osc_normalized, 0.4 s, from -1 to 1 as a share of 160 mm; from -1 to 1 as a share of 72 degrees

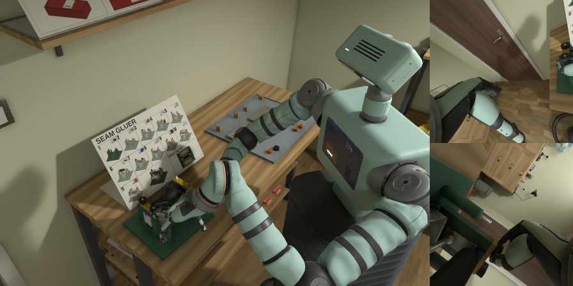R 626 -111 150, 80 -55 -25, 57 82 1, 10, tips 12 23 104, 13 55 105, 5 36 57. L 559 110 292, 0 0 -100, -100 0 0, 81, tips 13 10 103, 18 -89 104, 3 -90 105. Base. Camera 608 659 992, -18 -77 -61, -97 23 0

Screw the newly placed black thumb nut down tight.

[0.001, 0.010, 0.005, -0.005, -0.003, -0.154, 1.00, 0.007, 0.005, -0.004, 0.000, 0.000, 0.000, 0.000, 0.001, -0.019, -0.001, 0.003, 0.000, 0.000, 0.000, 0.000, -1.00, 0.000, 0.000, 0.000, 0.000, 0.000, 0.000, 0.000, 0.000, 0.000, 0.000, 0.000, 0.000]
